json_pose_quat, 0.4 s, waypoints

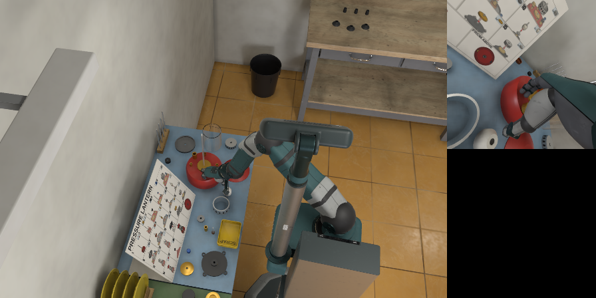R 333 493 90, 20 -4 -98, 24 97 1, 78, tips 15 0 125, 21 93 125, 5 93 126. Base. Camera -653 230 1763, 57 13 -81, 21 -98 0
{"arm": {"position": [0.333, 0.493, 0.090], "rotation": [0.103, 0.121, 0.987, -0.010], "gripper": 0.078, "thumb": [0.015, 0.000, 0.125], "index": [0.021, 0.093, 0.125], "middle": [0.005, 0.093, 0.126]}, "base": [0.000, 0.000, 0.000]}

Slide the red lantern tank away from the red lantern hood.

{"arm": {"position": [0.332, 0.503, 0.090], "rotation": [0.105, 0.114, 0.988, -0.015], "gripper": 0.082, "index": [0.021, 0.094, 0.125], "middle": [0.007, 0.102, 0.125]}}
